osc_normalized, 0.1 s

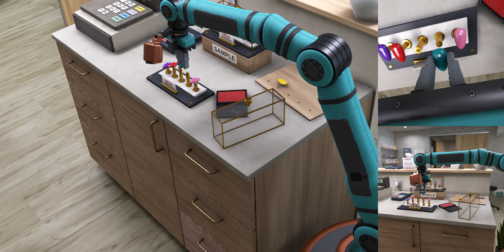R 688 483 982, 0 0 -100, -87 -49 0, 21. Base. Camera -875 661 1971, 77 -8 -63, -19 -98 -10

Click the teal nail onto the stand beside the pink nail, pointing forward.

[0.011, -0.022, -0.048, 0.000, 0.000, 0.000, 1.00, 0.000, 0.000, 0.000]
